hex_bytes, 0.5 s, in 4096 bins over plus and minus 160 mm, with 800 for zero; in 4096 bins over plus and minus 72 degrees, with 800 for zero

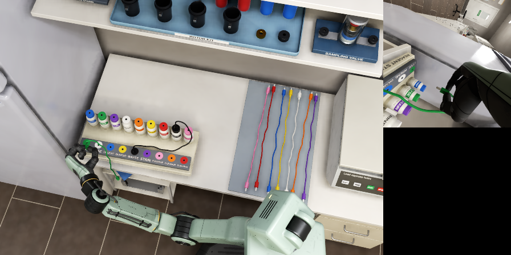R -427 1555 625, 21 24 95, -98 1 21, 0, tips 23 43 128, 25 68 131, 8 54 76, -14 52 68. Base. Camera 2530, -2 91 41, 100 2 0

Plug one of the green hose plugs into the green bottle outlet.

68B87DD167FD804807FFF800800800800800800800800800800800800800800800
